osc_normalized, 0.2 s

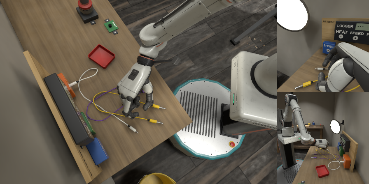R 537 239 64, -35 50 -79, 62 75 20, 11, tips 25 43 155, 25 90 156, 9 62 105, -14 57 94, -30 56 85. Base. Camera 574 400 745, -1 -34 -94, -97 -21 9

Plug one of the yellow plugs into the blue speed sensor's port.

[-0.032, -0.001, -0.025, -0.106, -0.034, 0.204, 0.84, 0.000, 0.000, 0.000, 0.000, 0.000, 0.000, 0.000, 0.000, 0.000, 0.000, 0.000, 0.000, 0.000, 0.000, 0.000, 0.000, 0.000, 0.000]
